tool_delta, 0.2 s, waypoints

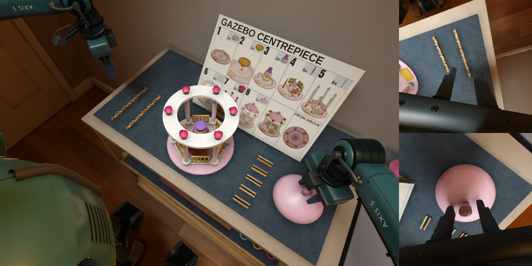R 283 561 172, 0 100 0, 18 0 -98, 40. L -270 467 517, 1 100 0, -42 1 91, 34. Base. Camera 647, 0 85 53, 100 0 0

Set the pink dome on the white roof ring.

R500500500500500500474 L500500500 B500500500
